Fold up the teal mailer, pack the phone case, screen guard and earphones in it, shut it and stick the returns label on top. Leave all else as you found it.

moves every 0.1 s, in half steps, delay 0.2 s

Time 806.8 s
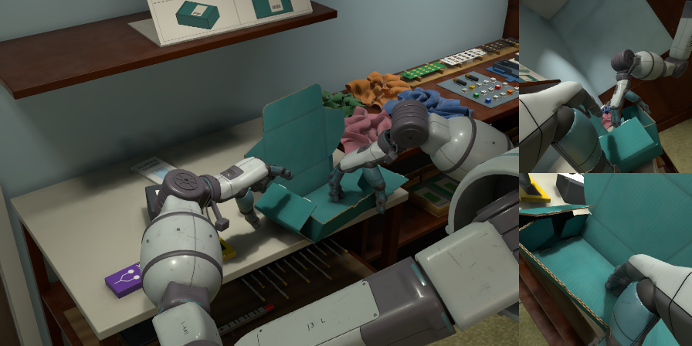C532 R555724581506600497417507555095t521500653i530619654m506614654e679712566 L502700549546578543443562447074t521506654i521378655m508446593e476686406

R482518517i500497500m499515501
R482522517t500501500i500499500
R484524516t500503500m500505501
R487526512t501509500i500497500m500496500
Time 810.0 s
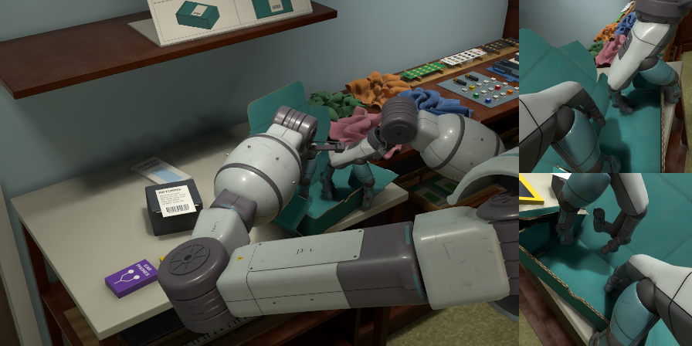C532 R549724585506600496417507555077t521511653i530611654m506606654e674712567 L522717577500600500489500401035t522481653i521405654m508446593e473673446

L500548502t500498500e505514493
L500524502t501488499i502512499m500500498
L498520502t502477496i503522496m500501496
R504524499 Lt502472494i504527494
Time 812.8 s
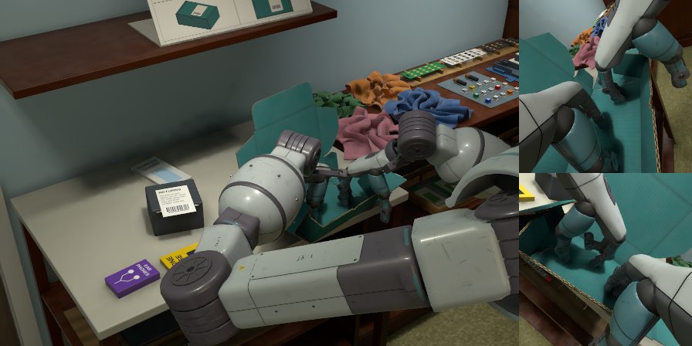C532 R558724574504600497429505570092t521501653i529614655m506614655e679717561 L528725572499600500471500404028t523477653i522411654m509446593e473676443

R500502498t500499500i500502500m499498501 Lt501497500
R502492498m499498500 L498512502i499498500
R504478499i500501500m500499500 L498516500t499499500i499497500
R504460501500496502500m500502499 L500516500
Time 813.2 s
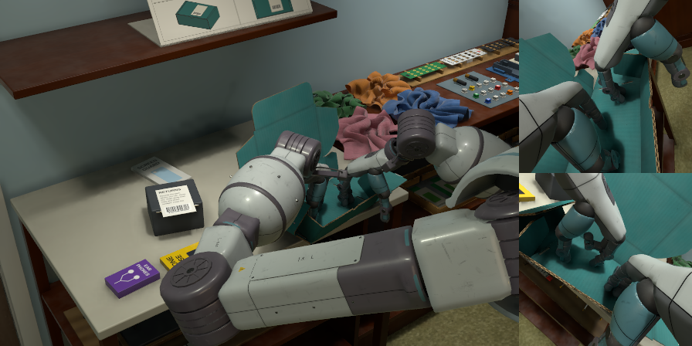C532 R558723574505600496429506570093t521500653i530615655m505613656e678717561 L528725572499600501471501404026t524475654i522410655m509446593e473676443

R505454505503490506500t500499500i500501500m501505499 Lt498499499i499496500
R510458511508482513500
R516462516513476518500t500498500i500503500m500504500 Lt497500499
R521464517513474520500m500502500 Li499495501
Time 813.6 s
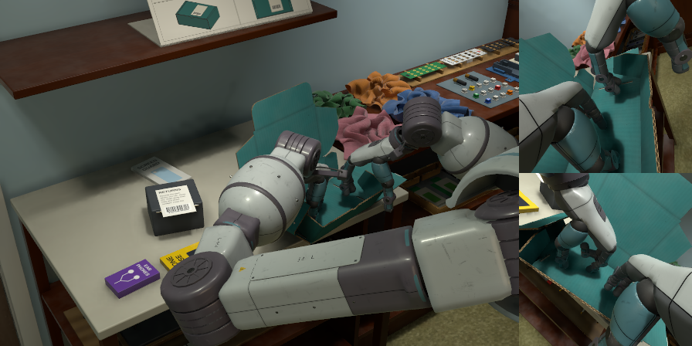C532 R559714575500600499424500565096t521499653i530616655m506616655e681714564 L528725572500600501471500404027t524475653i522410654m509445593e473676443

R519466522511472521500 Lt496500500
R516470530509472519500
R516478544504474514500t501502500i500499500m500498500 Li499494500
R516484560499476508500t501505501i500498500m500499500 Lt496501500i499494500
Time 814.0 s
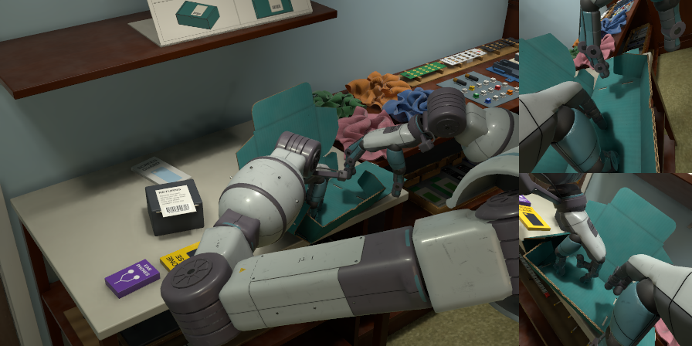C532 R563706579485599507413483547100t521498653i530618655m506618655e696710565 L528725572500600501471501404027t523475653i522410655m509445593e473676443

R517488578495476505500t501500500i500501500 Li499494500
R517490593492474503500t500502500i500498500m500497500 Lt496501501
R520490602492474501500t500502500i500497500m500495500
R520490604492472501500t500503500 Lt496501501
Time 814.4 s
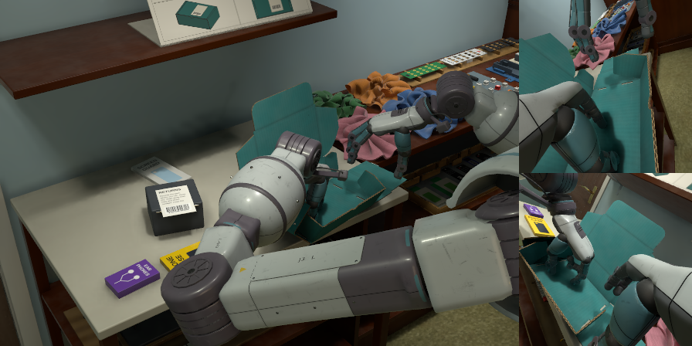C532 R566702594480598502407480530097t522500654i530618655m506617655e704701569 L529725572500600501471501404028t522475653i522407654m509445593e473676443

R514494603491474507500t500503500i500497500m500495500
R503504598488482516500t500503500i500497500 Lt497501500
R492514590485492522500t500503500i500497500m500497500 Li500500501
R480526577484500528500t500503500i500497500 Lt497502500
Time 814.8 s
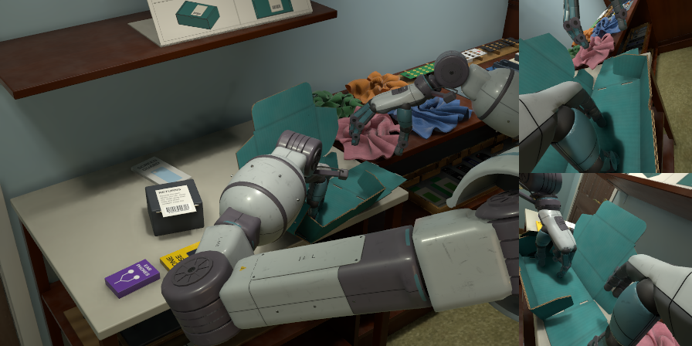C532 R569700615475596491404476514088t522504654i530613655m506611655e702696573 L529725572499600500471500404030t521475654i521405655m509445593e473676444

R477530566484506532500t500503500i500497500m500498500 Li500501501
R475532556484506530500t500503500i500498500 Li500501500
R477530550483506527500t500514500i500491500m500494499
R477530538483504521500t499500500i500499500m500500499
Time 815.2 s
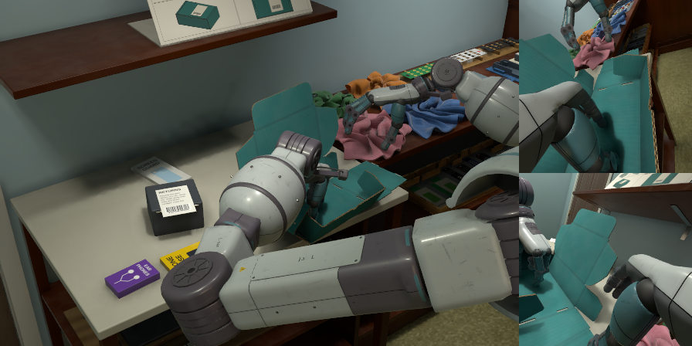C532 R565704628456588481410460518082t522507654i530610655m506609655e697702571 L529725572500600501471501404030t521476654i521406655m509445593e473676443

R477528525478500513500m500502500 Li500502500
R477528511471494506500
R476530501466490501500 Li500502499
R475532497465488499500t501498500i500502500m500501500
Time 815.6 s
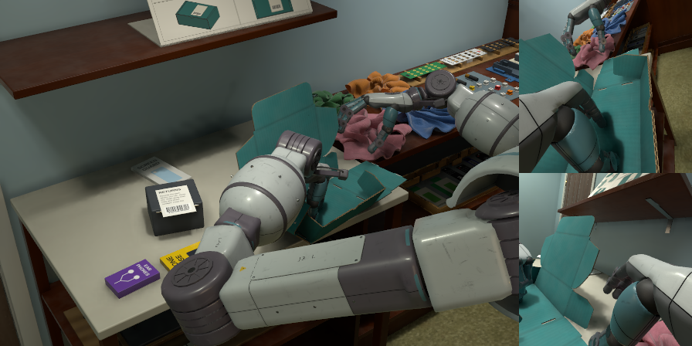C532 R559710635445576465417452527080t521508654i530608655m506609654e684708569 L529725572500600501471501404030t521476654i521406655m509445593e473676443

R477528495467488498500t501498500m500502500 Lt497501499i500503499
R477526491473488498500
R474520487484486500500t500498500i500501500
R468514476498482502500
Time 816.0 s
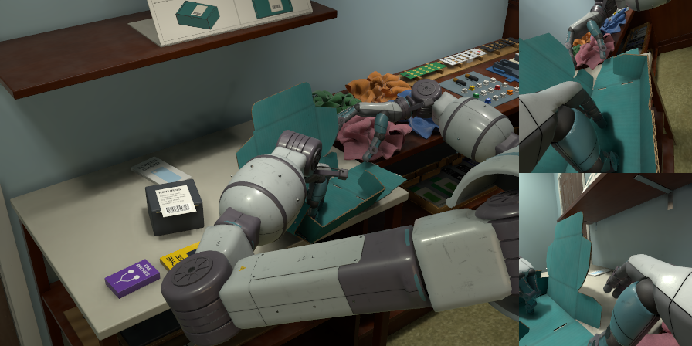C532 R555714633449566445414458530083t522507654i530610655m506610655e675707571 L529725572500600500471500404029t521476653i522408654m509445593e473676444

R463508465510480503500t500499500
R460504457519478507500t500505500i500498500m500498500
R464502459524480513500t500500499i500499500 Li500501501
R475502465525484519500t500502500 Lt498500501
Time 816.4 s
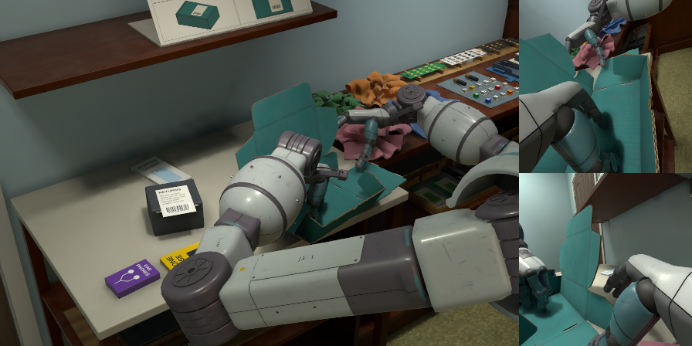C532 R548717625456566439412455515084t521506654i530610655m506611655e664706571 L529725572500600501471501404029t521477653i522408654m509445593e473676443

R487500476523486521500t500511500i500492500m500494500e493510491
R492498485521480519500t500502500i500499500m500498500
R493498491521474517500i500501500
R491502493518470516500t500496500i500501500m500501500
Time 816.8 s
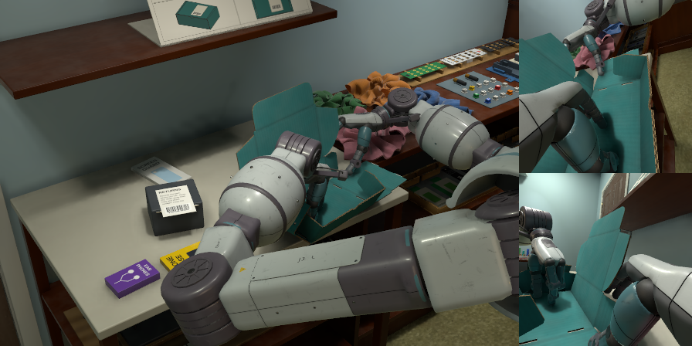C532 R544716619453570446419442494072t522513654i529605655m506606655e661708570 L529725572500600501471501404029t521476653i522408655m509445593e473676443

R490502497518470516500t500499500m500499500
R489500506518472516500i501497499m500499500
R487500508518472516500i501499500 Li500500499
R485500510520472515500t500501500i501500500m500499500 Lt499501500
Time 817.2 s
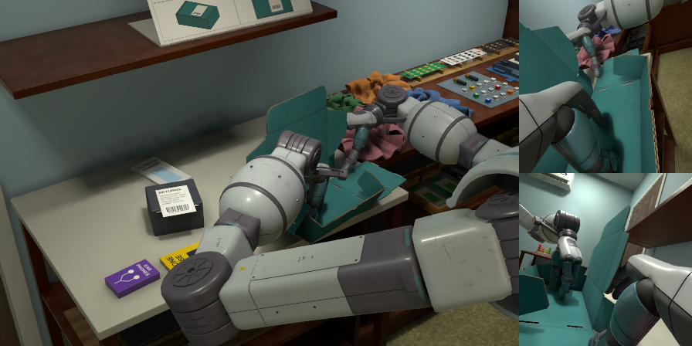C532 R542716619456572447431434469076t521510653i529607655m506606655e650702573 L529725572500600501471501404029t521476653i522408655m509445593e473676443

R479500511518476516500t500502500
R467500511514482510500t500501500 Li499500500
R455500508509488505500t500497500i500502500m500503500
R445498499t500496500i500503500m500504500 Li499499501
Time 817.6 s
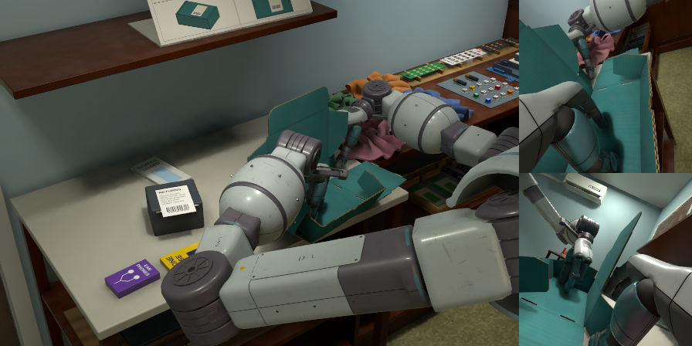C532 R539716621456573448445432452075t522511653i530606655m506605655e641694576 L529725572499600500471500404029t521476653i522408654m509445593e473676443

R446498491502498500500i500502500m500503500
R458500490t499495500i500503500m500504500
R480498499t498497500
R511496519t498496500i500504500m500504500 Lt499502501
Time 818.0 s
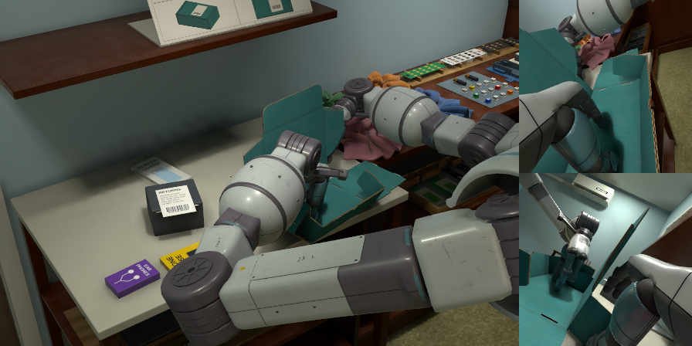C532 R528715620457574448448433447083t523505653i530609655m506609655e626684577 L529725572500600501471501404028t521476653i522408655m509445593e473676443

R535494532t498497500
R549490530t499498500i500503500m500503500
R552488525498504500500t500501500i500501500m500501500
R556486527496514499500e581542505
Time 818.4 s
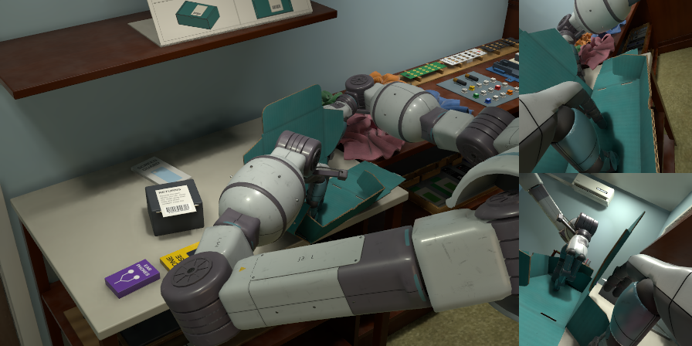C532 R534713624457574448448433447092t521501653i530613655m506613655e629682579 L529725572500600501471500404028t521476654i522408655m509445593e473676443

R557484531494526497500i500498500m500498500 Lt500502500i499498500
R557486533492532497500t500501500i500499500m500499500 Lt500503500
R553486533490536497500t501510501i499494501m500496500
R551488531490538497500t500502500i500499500m500498500
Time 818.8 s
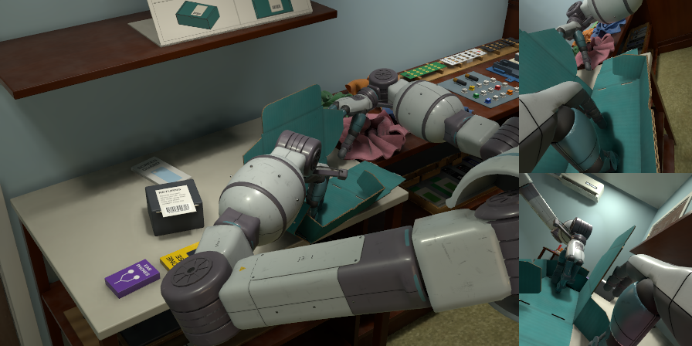C532 R546710630451573453439432459090t521502653i530612655m506613655e647692579 L529725572499600500471500404028t521476654i522408655m509445593e473676443

R550488529492538497500t500503500i500497500m500497500
R554488523493536495500t500506500i500496500m500497500 Lt500503500
R555486506496532488500t500498500i500502500m500500499
R554484482505526479500t500498500i500502500m500501500 Li499498500
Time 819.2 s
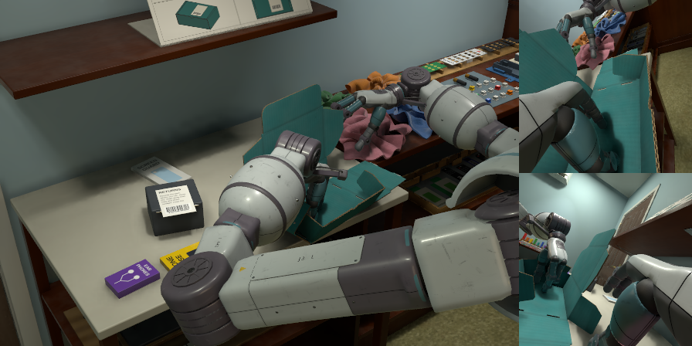C532 R555707636442573462429433479083t521506654i530609655m506610655e662700576 L529725572500600501471500404028t521476653i522408655m509445593e473676443

R551484463510518472500t500494499i500504499m500503500
R550486451512514470500e604486492 Li499497499
R547488445512512470500t500496500i500503500m500504500
R543488444512512468500i500503500m500503500 Li499497500
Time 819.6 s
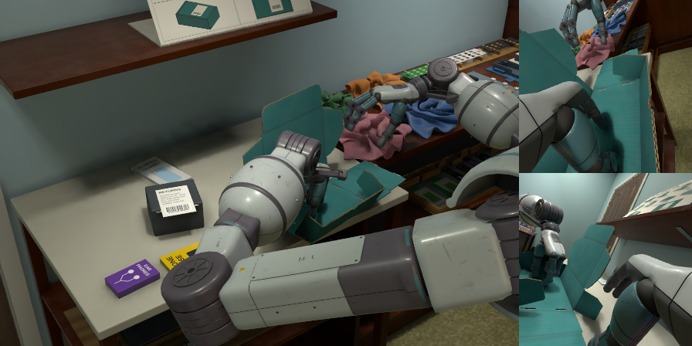C532 R569704630453585478414450490086t521505653i530611655m506611654e690704571 L529725572500600501471501404029t521476653i522408654m509445593e473676443

R530490439512516470500t500499500i500502500m500502500 Li500500501
R508492428512520472500t500497500i500503500m500503500 Li500501501
R486494415513522476500i500503500m500504500
R469494407511524478500t500495500i500505500m500505500
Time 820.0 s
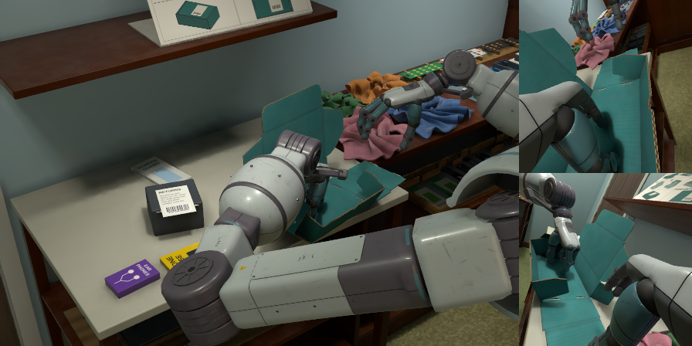C532 R576702617471595491404471498092t521502653i530614655m506614654e706698571 L529725572499600501471500404030t521477653i522407655m509445593e473676443

R461498408510524484500t500498500i500502500m500502500 Li500501500
R464504418509522491500t500496500i500504500m500504500
R472510431508518499500
R480516444505516509500t500495500i500506500m500506500
